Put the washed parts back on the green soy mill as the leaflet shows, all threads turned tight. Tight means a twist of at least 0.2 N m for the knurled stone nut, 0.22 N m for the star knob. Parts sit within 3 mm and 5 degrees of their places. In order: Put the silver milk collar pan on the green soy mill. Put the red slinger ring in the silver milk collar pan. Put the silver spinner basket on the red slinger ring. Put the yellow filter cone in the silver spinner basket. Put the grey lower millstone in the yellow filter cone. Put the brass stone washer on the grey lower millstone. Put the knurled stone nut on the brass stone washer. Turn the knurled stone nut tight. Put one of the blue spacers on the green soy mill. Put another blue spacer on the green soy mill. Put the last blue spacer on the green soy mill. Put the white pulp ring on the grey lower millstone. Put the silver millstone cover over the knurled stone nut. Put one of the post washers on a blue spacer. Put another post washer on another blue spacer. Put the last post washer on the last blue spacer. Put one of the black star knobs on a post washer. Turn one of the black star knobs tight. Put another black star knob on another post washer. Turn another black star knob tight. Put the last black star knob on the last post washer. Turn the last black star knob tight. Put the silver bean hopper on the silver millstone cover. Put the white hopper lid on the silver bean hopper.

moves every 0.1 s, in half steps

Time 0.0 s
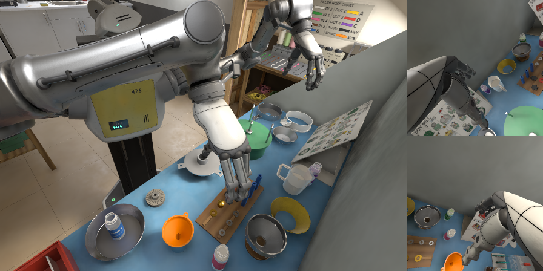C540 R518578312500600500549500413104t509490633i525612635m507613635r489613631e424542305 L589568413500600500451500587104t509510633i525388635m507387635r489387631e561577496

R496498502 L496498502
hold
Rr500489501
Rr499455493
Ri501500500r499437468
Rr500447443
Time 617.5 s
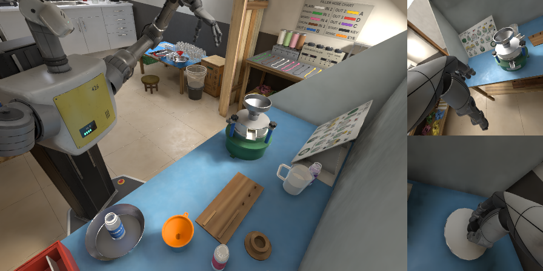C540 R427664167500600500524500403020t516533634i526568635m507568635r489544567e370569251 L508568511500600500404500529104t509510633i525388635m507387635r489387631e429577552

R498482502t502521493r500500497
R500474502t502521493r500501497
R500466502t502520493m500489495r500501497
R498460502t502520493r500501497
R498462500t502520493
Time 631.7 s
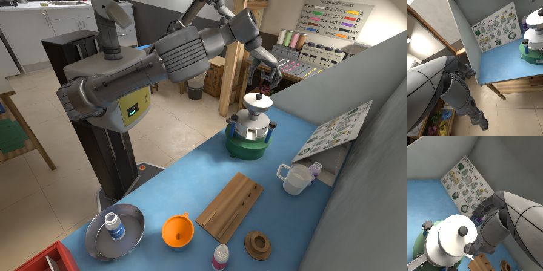C540 R564581433501600501598499479074t511506634i526596636m507596636r489544571e491537360 L538568546500600500404500529104t509510633i525388635m507387635r489387631e459577587

R430470474
R423486472
R424496474e472480461
R440500479
R457500485
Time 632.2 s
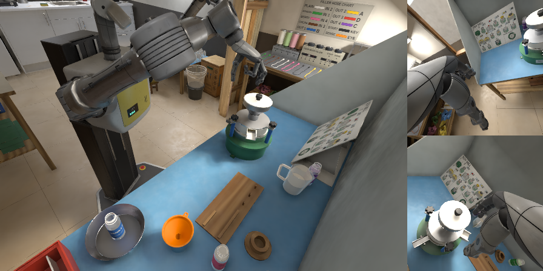C540 R546577426502600501598498479078t511504634i526598636m507598635r489544571e483531349 L538568546500600500404500529104t509510633i525388635m507387635r489387631e459577587

R479500494
R492498497
hold
hold
hold
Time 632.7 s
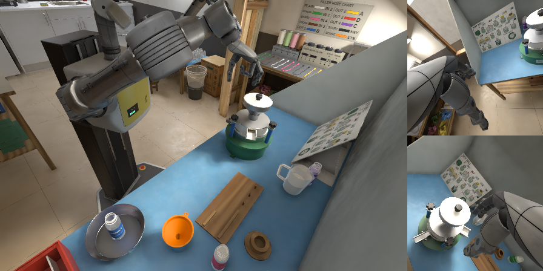C540 R544577426501600500598499479078t511504634i526598636m507598635r489544571e482531347 L538568546500600500404500529104t509510633i525388635m507387635r489387631e459577587

hold
hold
hold
hold
hold
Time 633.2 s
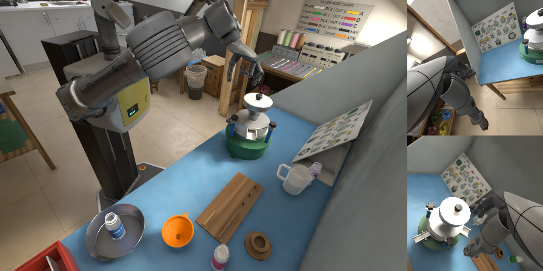C540 R544577426501600500598499479078t511504634i526598636m507598635r489544571e482531347 L538568546500600500404500529104t509510633i525388635m507387635r489387631e459577587

done
